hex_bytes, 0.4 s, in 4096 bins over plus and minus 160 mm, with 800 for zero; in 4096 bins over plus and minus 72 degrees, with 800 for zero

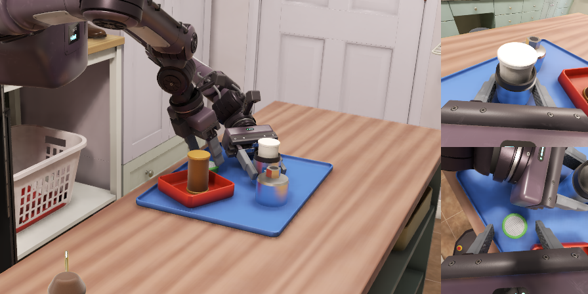R -5 546 1451, 32 91 27, 64 0 -76, 73. L 126 558 1397, 38 39 -84, -91 0 -42, 58. Base. Camera 591, 2 34 94, 100 -5 0

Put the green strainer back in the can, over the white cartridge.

7B18049147F880B7FC5528008008008008008008F9800800800
